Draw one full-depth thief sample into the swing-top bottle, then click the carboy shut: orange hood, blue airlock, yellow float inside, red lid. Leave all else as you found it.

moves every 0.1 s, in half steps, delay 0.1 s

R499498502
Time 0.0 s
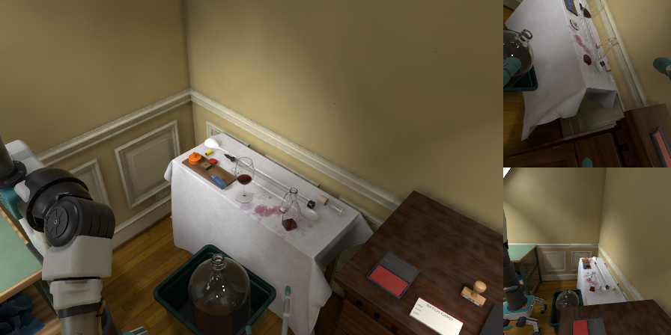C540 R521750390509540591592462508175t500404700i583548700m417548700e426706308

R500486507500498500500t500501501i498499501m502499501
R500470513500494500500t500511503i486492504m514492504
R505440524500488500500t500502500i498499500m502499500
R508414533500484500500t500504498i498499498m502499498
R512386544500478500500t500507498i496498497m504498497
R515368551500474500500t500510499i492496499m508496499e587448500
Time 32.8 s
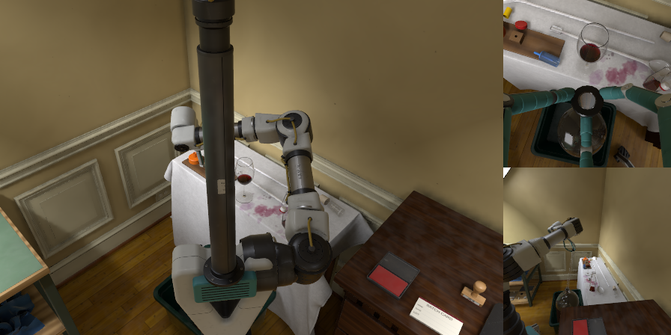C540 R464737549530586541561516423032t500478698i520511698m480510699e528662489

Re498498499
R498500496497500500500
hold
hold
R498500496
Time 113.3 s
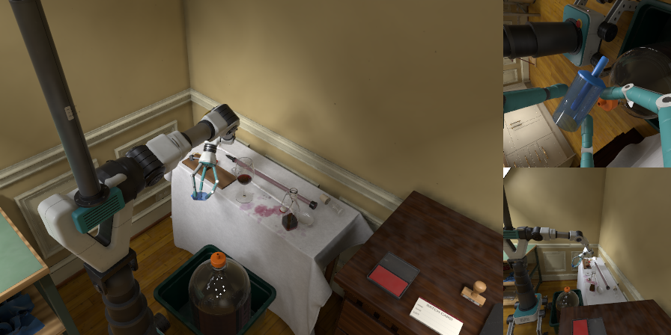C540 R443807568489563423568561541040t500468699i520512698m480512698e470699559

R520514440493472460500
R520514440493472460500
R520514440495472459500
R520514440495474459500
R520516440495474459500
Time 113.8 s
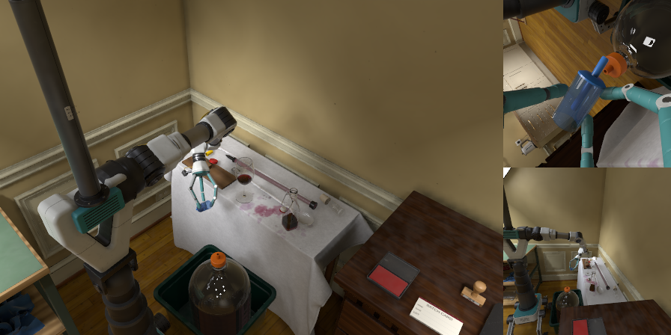C540 R449811556522557421574543552040t500468699i520512698m480512698e467703560

R520516440494474461500
R521516438493472460500
R521516438493472460500
R521518438493472460500
R522518437494474461500
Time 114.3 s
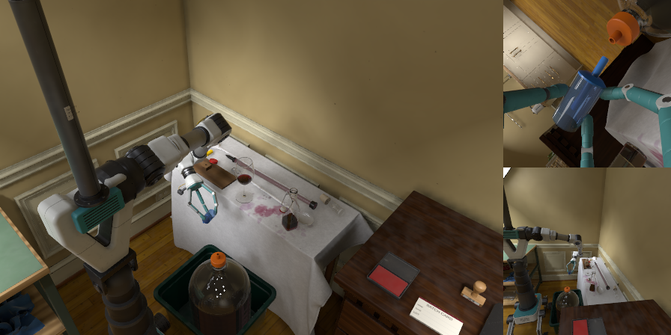C540 R455813544551543425573525564040t500468699i520512698m480512698e462711562

R522518437495474459500
R522518437495474459500
R522522437495472459500
R525526436494472461500
R523536442493476465500
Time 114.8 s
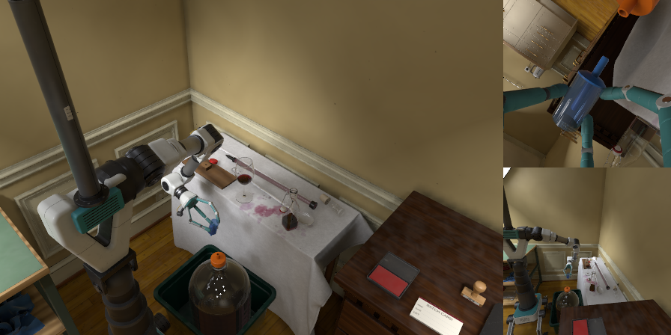C540 R461817533574521436564508576040t500468699i520512698m480512698e454724562

R519548454496482472500
R513558470497488480500
R506566482
R503562492
R500554497
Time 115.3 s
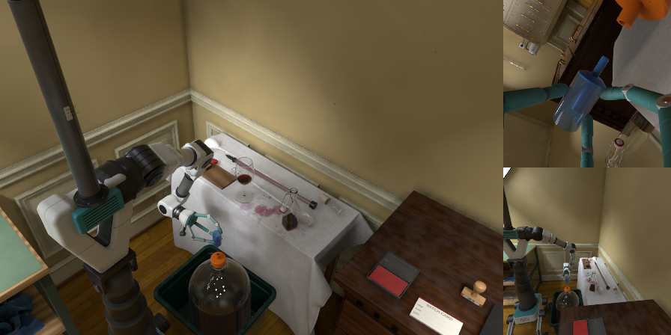C540 R465826526582506444556501583040t500468699i520512698m480512698e444740558

R500536497
R500520497
hold
R501500498
hold
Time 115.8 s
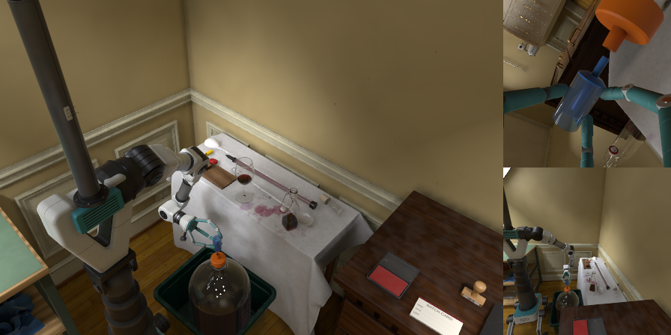C540 R464833526582506444556501583040t500468699i520512698m480512698e440747556

hold
R501500498
R502506497497500498500
R504510495495500496500
R503512492494500495500
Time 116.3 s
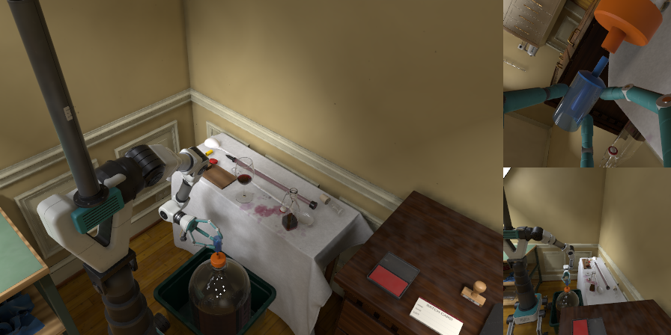C540 R465834526582505444556501583040t500468699i520512698m480512698e440747556

R502512494496500495500
R501512496
R500512497
R501512498
R501514498
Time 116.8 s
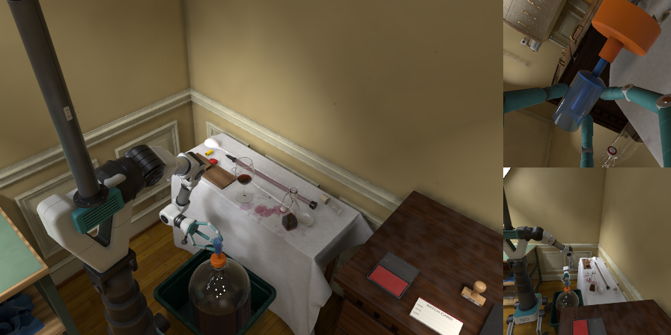C540 R465836525582502443556502583040t500468699i520512698m480512698e437752553

R500514497
R500514497
R501512498
R501512498
R501512498
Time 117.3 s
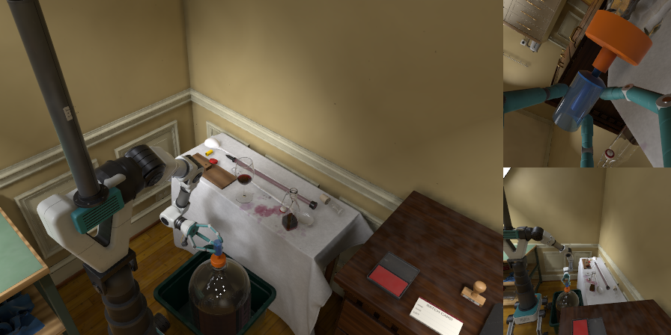C540 R465840525583502444556502583040t500468699i520512698m480512698e435754551

R500510497
hold
hold
hold
hold
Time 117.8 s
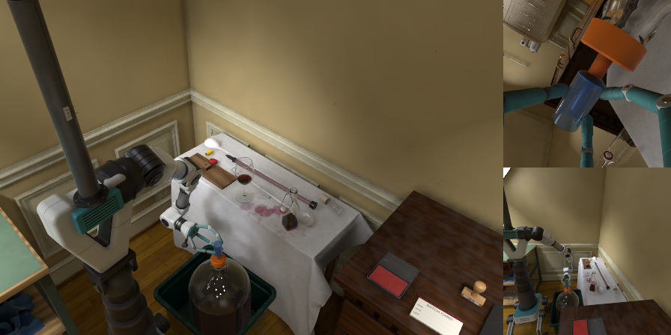C540 R465841525583502444556502583040t500467699i520512698m480512698e433756550

hold
R501498498
hold
hold
R501500498t500531490i487481493m513482493
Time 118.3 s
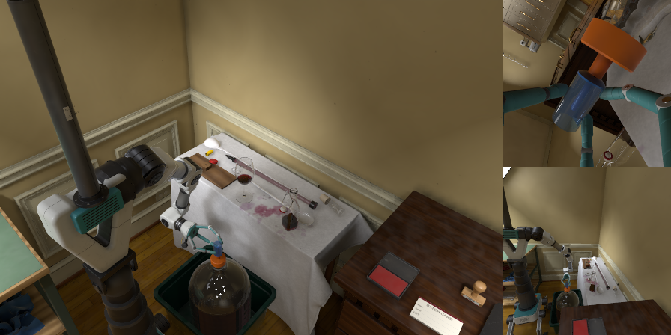C540 R465841525583502444556502583040t500467699i519512698m480512698e433756550

R501504498t500545483i470472484m529473485
R502506497t500552478i462467477m537468478
R501506498t500550479i465466478
R501506498t500547481i485467487m518468486
R498506499i490468489m513469488
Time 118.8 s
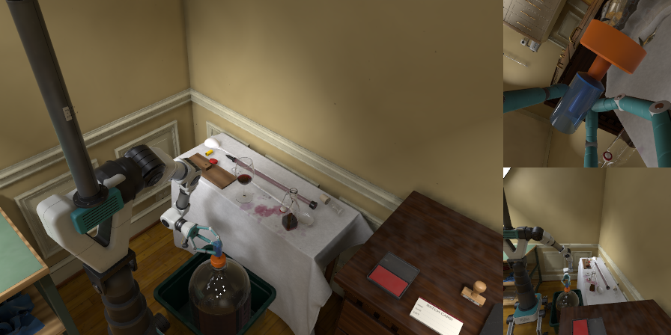C540 R465842525583501444556502583024t500467698i503510693m494510694e433757550

R498508499i491468490m512469489
Ri493467490
Rt500550480i495467490m512469488
R498508499
Ri497468491m512468488
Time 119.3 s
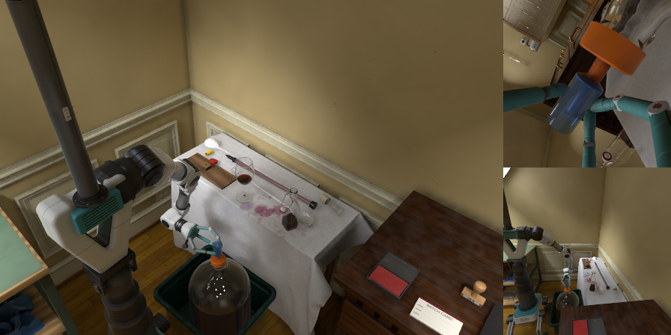C540 R465842525583501444556503583024t500466698i501509693m492508695e432757549

hold
R497508500
hold
R497508500i498469492m514469487
R498508499
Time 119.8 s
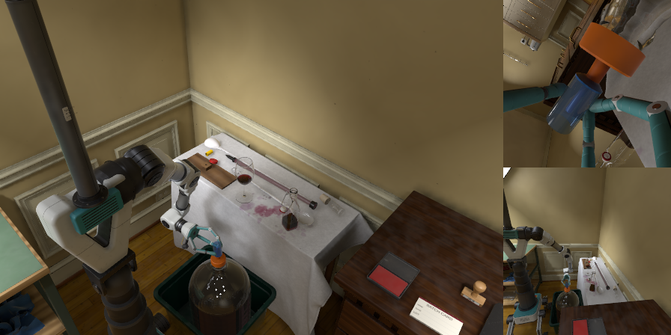C540 R465843525583501444556503583024t500465698i501508693m491508695e432758549

R498510499
hold
hold
Rt500549483i475477481m534478479
hold
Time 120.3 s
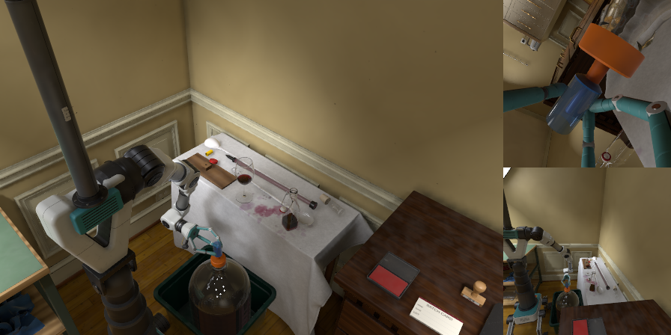C540 R465843525583501444556503583024t500465698i500508693m491508695e431758549

hold
Rt500547483i477477483m533477480
hold
hold
R499504502t500546484i478477484m532477481
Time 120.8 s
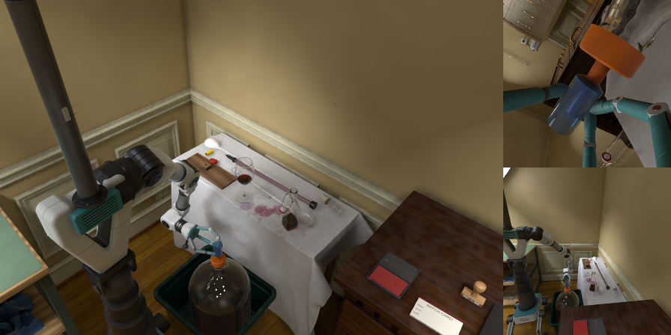C540 R465843525583501444556503583024t500467698i499510692m492509695e431758549

R499500502
R499504502
R499508502t500545484i478477484m530477481
R499512502t500544485i478477484m529477482
hold
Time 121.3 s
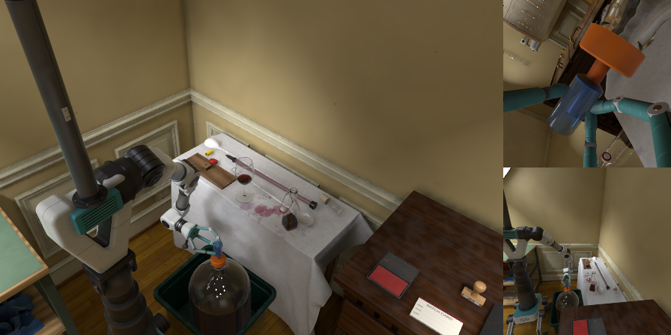C540 R465843525583501444556503583024t500467698i499510693m492510695e432758549

hold
R500510500i480478485m530478482
R498510499
R498512499
hold
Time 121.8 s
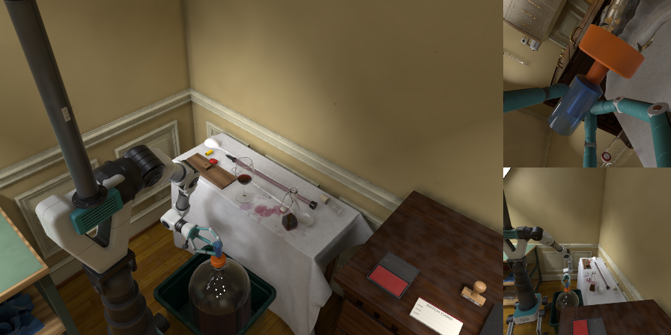C540 R465843525583500444556503583025t500467698i499510692m492510695e431759548

hold
hold
R499504502
R499500502t500533490i484485490m522483488
Rt500511498i495494497m508494497
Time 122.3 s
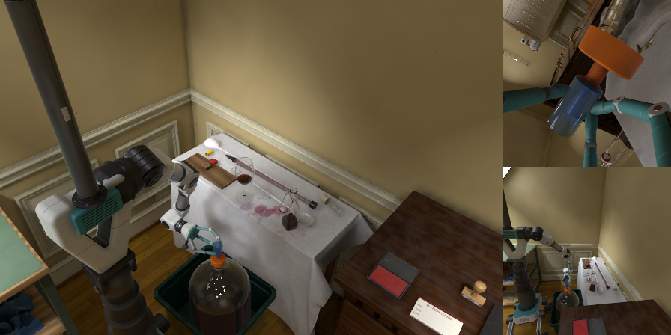C540 R465843525583501444556503583025t500468698i499511692m492511695e431759548

R498500499t500499500i499500500m499500500
Rt500499500i500501500m499500500
Rt500499500i501500500m499500500
Rt500499500i502500500m499500500
Rt500495500i509502502m493503501
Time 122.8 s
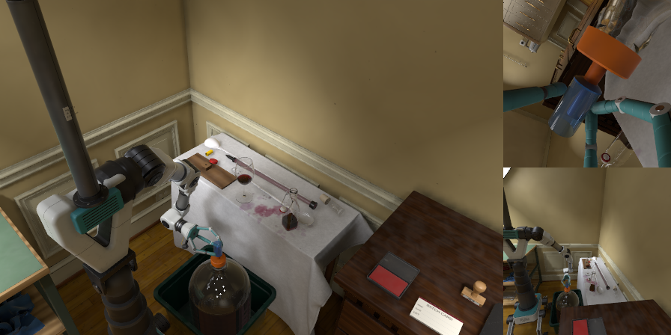C540 R465844525583502444556502583031t500464699i501513693m489513696e432758549

Rt500489501i526508505m479508503
Rt500492500i532508505m477507503
Rt500498500i520504503m487504502
R498496499t500503500m497500501
R488486506t500504501i501499501
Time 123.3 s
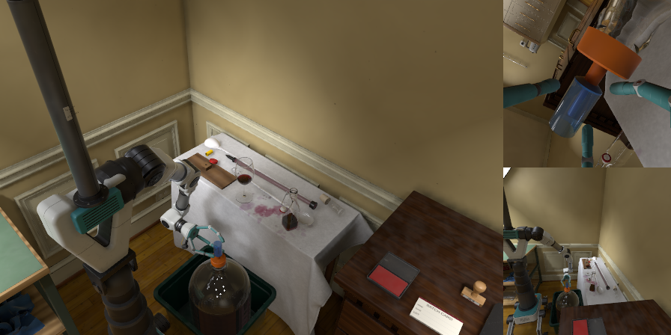C540 R465844525583502444556502583068t500456699i532520699m466520699e432758549

R477472515t500504500
R459458525t500504500
R449450532e481466533
R435440544503502502500t500503499i495497499m505497499e471452546
R431434556509504504500t500508499i488493498m512493498e467434555
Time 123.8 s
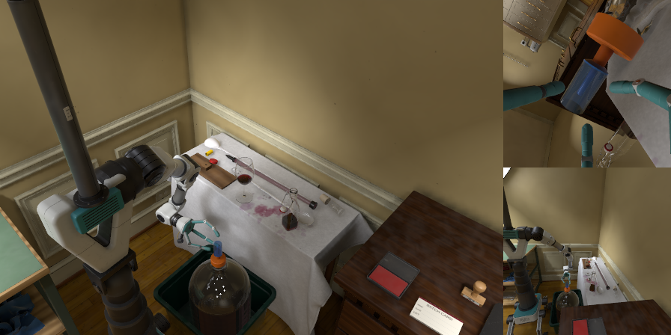C540 R459837529583502444556502583063t500462699i533519700m467519699e431754552

R433430570521510508500t500502500i498498500m502498500e489418559
R440432578533514512500t500509499i491495498m509495498
R447436582539518514500t500500501i504502501m496502501
R450438585543518517500t500500501i502501501m498501501
R453438584543518517500t500498501
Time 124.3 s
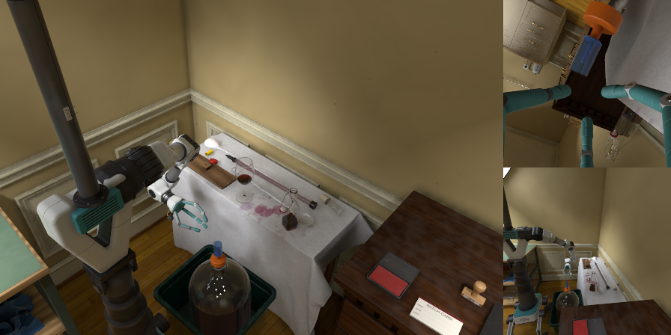C540 R446825545577519439563491577047t500469699i525515699m475515699e431738564

R453438584544518518500t500502500i499499500m501499500
R454440583543518517500t500506499i493496499m507496499
R454440583543518517500t500502500i499499500m501500500
R458442583541518518500t500504499i495498499m504498499
R461442586543518519500t500499501i502501501m498501501
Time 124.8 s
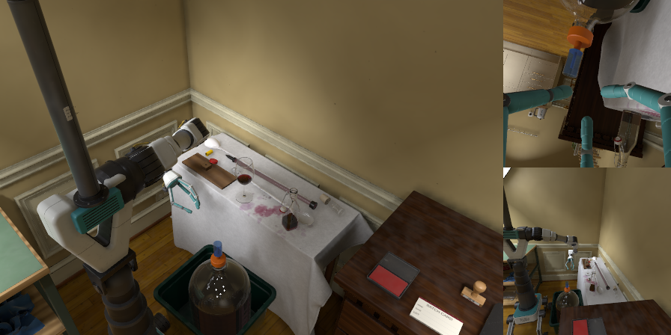C540 R435816563566546440574477564042t500472699i523513699m477514699e440721569

R469444589544518518500i502501501
R472446591544518518500
R479448596543518517500
R485450598543518517500
R491452603543518517500
